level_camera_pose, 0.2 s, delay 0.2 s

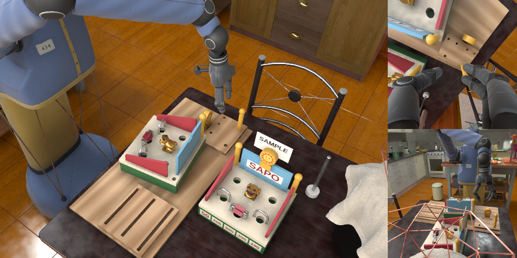R 135 913 972, 17 99 -1, 16 -2 99, 46, tips 0 -35 177, 15 33 178, -15 33 178. Base. Camera 1139, 3 74 67, 100 -3 0
R534728493517599499516498599046t500500500i500500500m500500500 B500500500

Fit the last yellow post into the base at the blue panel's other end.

R538730496522597499488504599046
